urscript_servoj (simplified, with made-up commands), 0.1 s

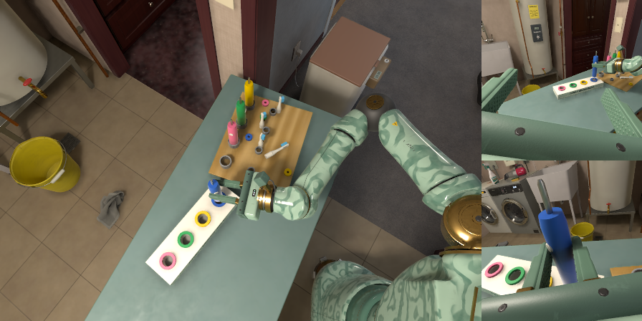R joints 74 64 -85 122 12 -76 -64, 597 -302 1004, 97 -11 -22, -11 -99 0, 26. L joints 15 62 24 136 -89 53 -42, 427 233 1208, 60 -79 -7, -78 -57 -28, 110. Torso joints 291. Base. Camera 487 -94 1781, 7 -35 -93, -99 -11 -3
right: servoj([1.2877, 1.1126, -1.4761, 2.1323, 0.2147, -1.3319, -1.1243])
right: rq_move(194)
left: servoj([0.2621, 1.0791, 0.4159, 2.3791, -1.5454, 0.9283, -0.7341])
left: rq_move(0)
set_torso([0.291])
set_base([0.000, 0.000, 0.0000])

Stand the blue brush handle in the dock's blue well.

right: servoj([1.2731, 1.1108, -1.4796, 2.1251, 0.1938, -1.3265, -1.1118])
right: rq_move(255)
left: servoj([0.2609, 1.0779, 0.4174, 2.3790, -1.5449, 0.9291, -0.7356])
